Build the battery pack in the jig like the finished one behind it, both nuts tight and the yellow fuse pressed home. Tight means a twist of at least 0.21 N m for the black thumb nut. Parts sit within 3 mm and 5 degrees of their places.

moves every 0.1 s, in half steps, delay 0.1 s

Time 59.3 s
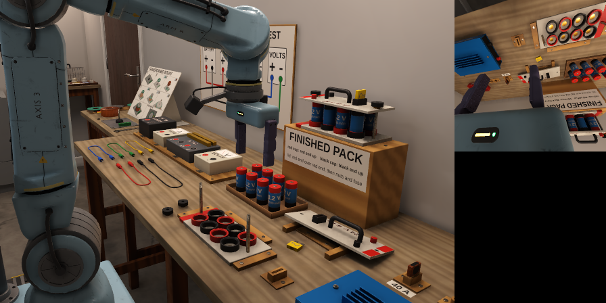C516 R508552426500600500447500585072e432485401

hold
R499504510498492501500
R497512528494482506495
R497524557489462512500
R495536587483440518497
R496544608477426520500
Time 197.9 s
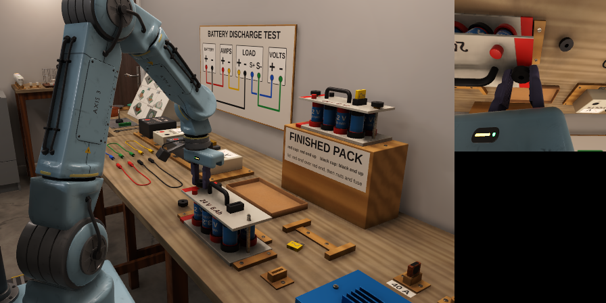C516 R482592487500600500434500575027e446491433

R513500506502612499500
R514500500501612502500
R515500497503614501500
R513500494502616499500
R512500492502616499500e479504516
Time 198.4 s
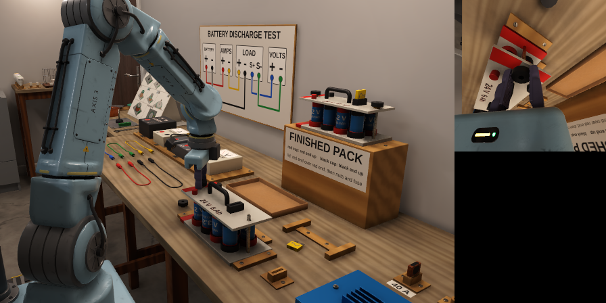C516 R485592488500600500532500595027e443492437

R510500489502616499500
R507500486502614499500
R505500485500614500500
R502500484500614500500
R497500485500616500500
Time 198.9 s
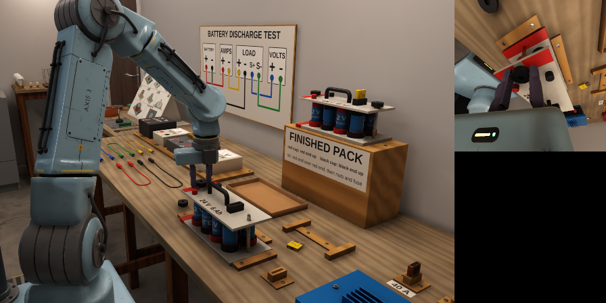C516 R488592485500600500599500516027e438493441

R496500486500610500500
R492500488500598500500
R493500490500578500510
R497500492500542500508
R503500493
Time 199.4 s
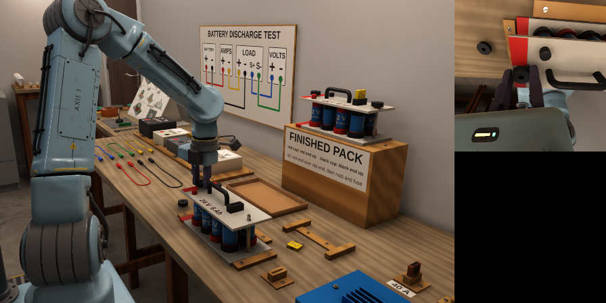C516 R487592482500600500571500430028e431495445

hold
R502500499500500500500
hold
hold
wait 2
R504500502500468500500
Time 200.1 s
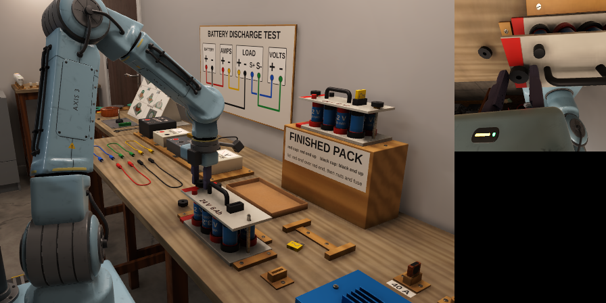C516 R488592481500600500567500426035e431495445

R506500506500432500500
R508500509500408500500
R507500514500394500500
R504500517500386500500
R498500518500384500500
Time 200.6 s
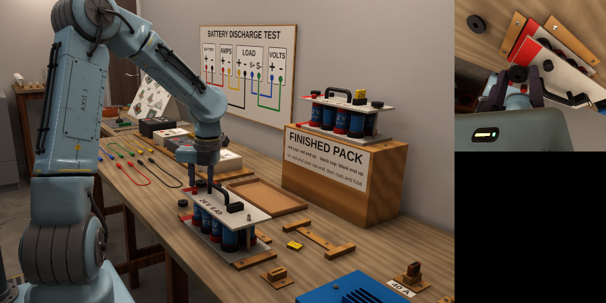C516 R489592484500600500600500490035e437494442

R495500518500384500500
R494500516500386500500
R489500512500386500500
R485500510500386500500
R486500507500388500500
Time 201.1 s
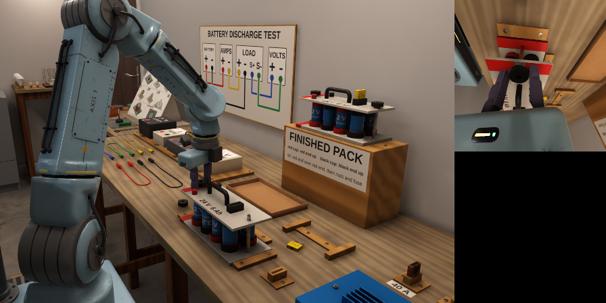C516 R487592488500600500555500584035e443493439

R484500505500386500500
R483500499500386500500
R483500497500386500500
R486500493500388500500
R486500490499390498500e500494486
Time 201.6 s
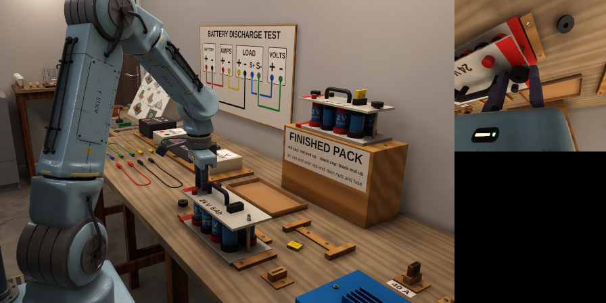C516 R483592488500600500452500588035e446492435

R490500488500394500500
R491500487500394500500
R496500486500394500500
R497500485500396500500
R502500484500398500500
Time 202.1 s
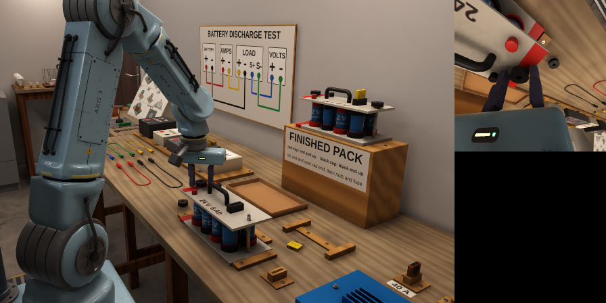C516 R480592485500600500400500507035e448490430

R505500485500400500500
R506500487500398500500
R507500488500400500500
R510500489502402499500
R512500492502400499500
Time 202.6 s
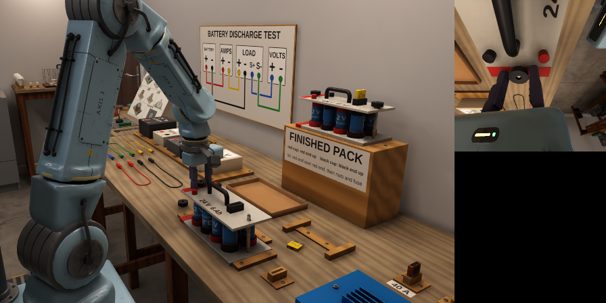C516 R482592481500600500436500423035e450489426

R514500496500400500500
R513500498498406501500
R513500501500416500487
R509500503500440500500
R503500505
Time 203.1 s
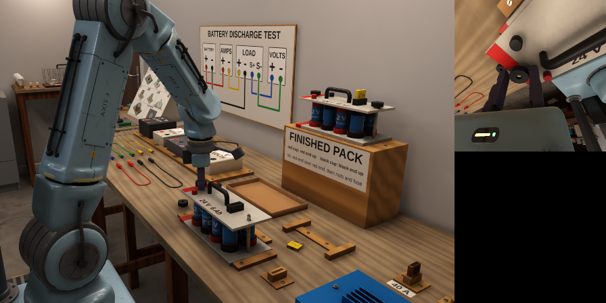C516 R485592480500600501515501401032e454490425

R498500504500516500500
R493500500500552500492
R491500501500578500500
R488500503500592500500
R489500505500596500504e480500510
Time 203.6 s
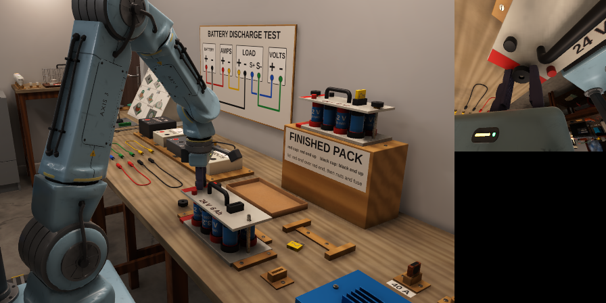C516 R484592481500600500478500402026e453490425

R489500509500598500500
R490500511500600500500
R493500512500600500500
R494500513500600500500
R495500515500602500500
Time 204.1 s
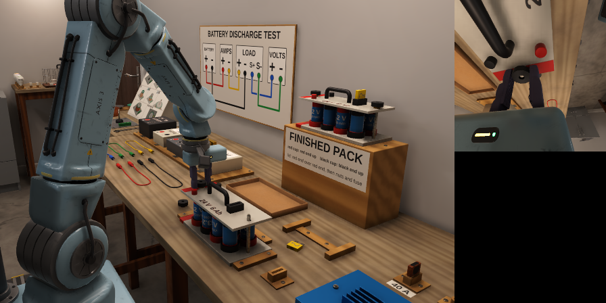C516 R482592483500600500409500459026e449490428

R498500516502602499500
R500500514502604499500
R503500515502604499500
R507500514502606499500
R509500513502606499500
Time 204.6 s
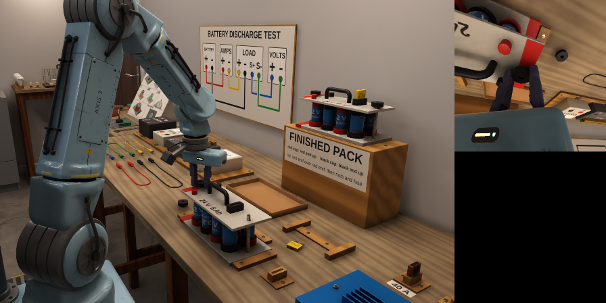C516 R482592486500600500415500553026e447491431

R509500511502608499500
R513500508502610499500e484504520
R513500506502610499500
R514500503502612499500
R514500500502614499500
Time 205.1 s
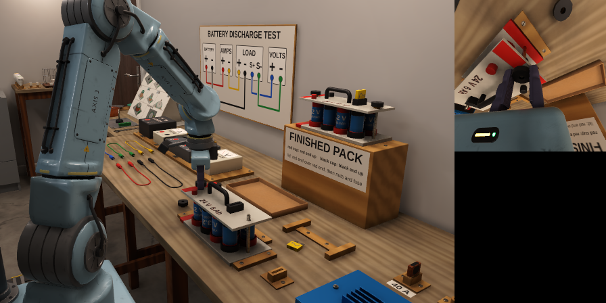C516 R484592488500600500501500600026e444492436

R514500496502614499500
R513500494502616499500
R511500491502614499500
R510500489502614499500
R506500487500614500500
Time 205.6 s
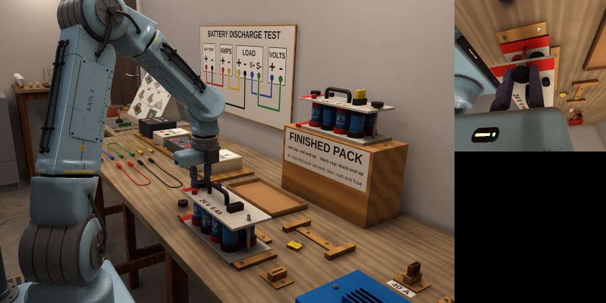C516 R487593486500600500589500546026e441493440

R503500486500614500500e471506514
R500500486500614500500e467506515
R497500485500612500500e468506516
R495500489500596500500
R496500491500576500510
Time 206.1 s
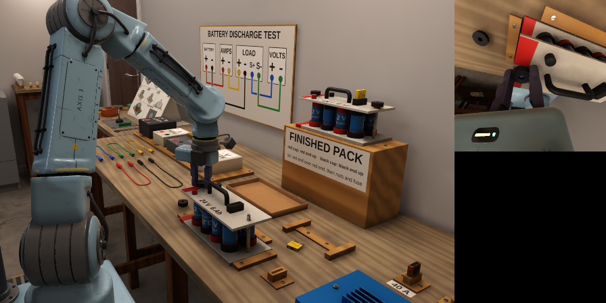C516 R487593483500600500584500446026e434494444

R499500491500542500500
R502500492500514500500
hold
R502500499
hold
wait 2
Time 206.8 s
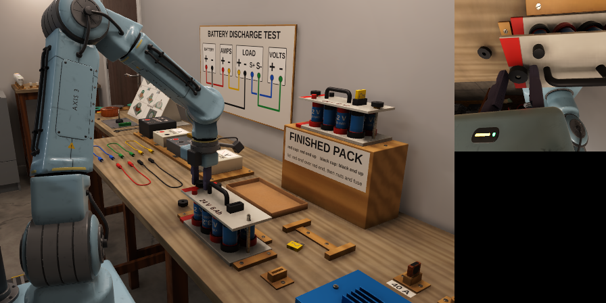C516 R487593481500600500567500426036e430495445

hold
R500484500
R500468500
R498444501500498500500
R495434508500492500500
R488456522500474500500
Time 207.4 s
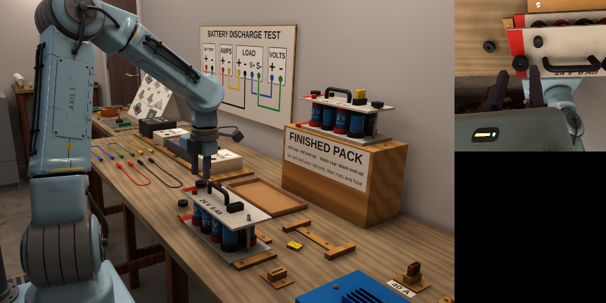C516 R487584482500600501568500427036e430493441

R480494542500452500503
R467540562499428498500
R457572573499414498504
R459582572500418500500
R466576561500432500500
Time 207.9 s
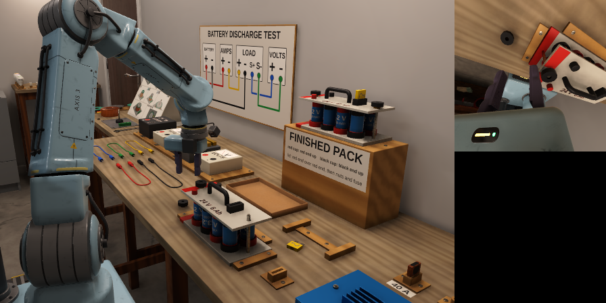C516 R479591496501600500597499477040e430495445

R478562536500458500500
R489552517501480502500
R498536504501494502500
R500522500
R500510500
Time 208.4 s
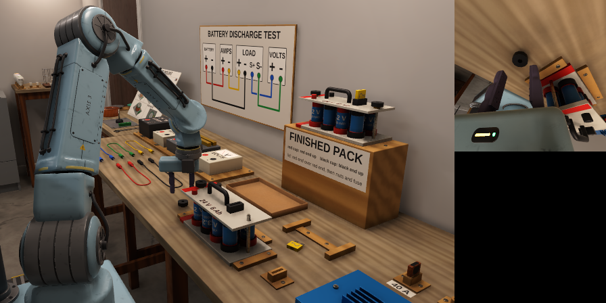C516 R475605503500600500600500504040e431502457

hold
hold
hold
R499518498
R499538498
R497542499
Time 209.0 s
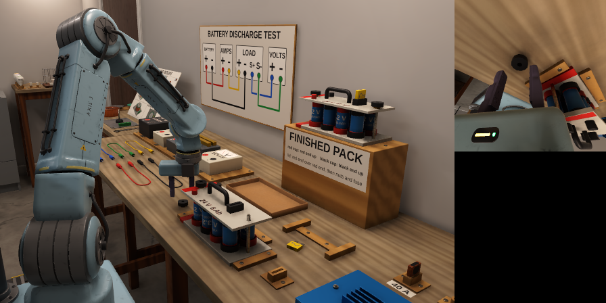C516 R475608503500600500600500504040e432503458

R497532499500500500482
R496518501
R496506501
hold
hold
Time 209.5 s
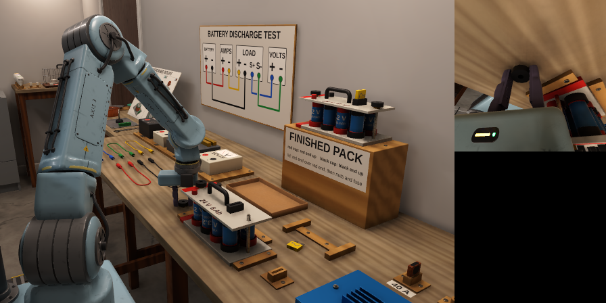C516 R474614503500600500600500504028e433505462

hold
hold
R500500500500500500490
hold
hold
R500488500
